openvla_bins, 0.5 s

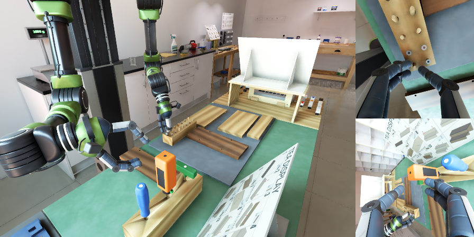R -97 82 469, 82 36 44, -38 92 -4, 41, tips 0 -30 145, 12 28 147, -12 28 147. L -57 59 890, 1 89 46, 45 41 -79, 13, tips 0 16 146, 12 -15 147, -12 -14 147. Base. Camera 534, -1 -89 -46

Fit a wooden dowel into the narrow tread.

128 128 128 128 128 128 83 128 128 128 128 128 128 128 128 128 128 128 128 128 128 128 6 128 122 126 128 133 127 128 132 127 128 128 128
